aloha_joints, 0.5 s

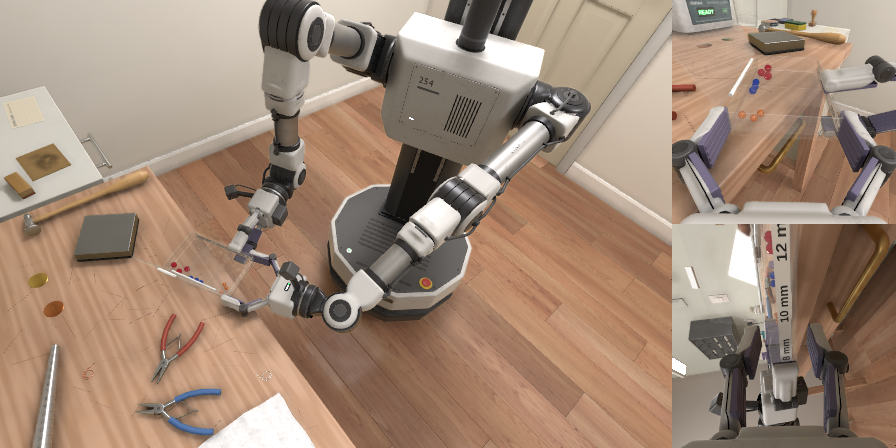R joints 124 5 123 -5 78 87, 655 -263 14, 98 2 -19, -19 0 -98, 44. L joints 84 -23 16 94 -63 68, 706 -235 13, 7 -100 -7, -100 -7 0, 95. Torso joints 452. Camera 1018 47 694, -60 -19 -78, -41 91 10
[1.470, -0.400, 0.281, 1.646, -1.096, 1.180, 0.99, 2.165, 0.083, 2.138, -0.086, 1.360, 1.525, 0.46, 0.452]

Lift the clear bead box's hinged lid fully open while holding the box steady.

[1.467, -0.399, 0.276, 1.645, -1.096, 1.182, 0.58, 2.168, 0.086, 2.139, -0.087, 1.356, 1.525, 0.19, 0.452]
